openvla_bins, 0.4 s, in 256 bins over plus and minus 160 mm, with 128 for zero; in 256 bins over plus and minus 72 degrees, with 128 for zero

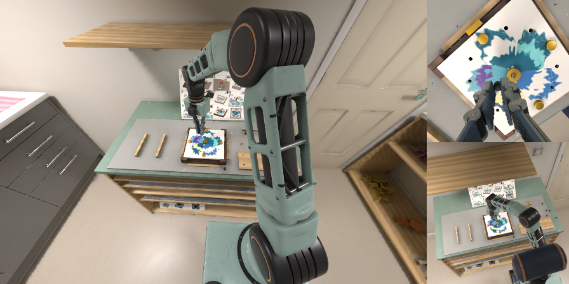R -66 -57 719, 1 66 75, 88 35 -32, 11. Base. Camera 1491, 0 -65 -76

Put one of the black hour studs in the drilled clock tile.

97 127 157 128 120 119 12 128 128 128
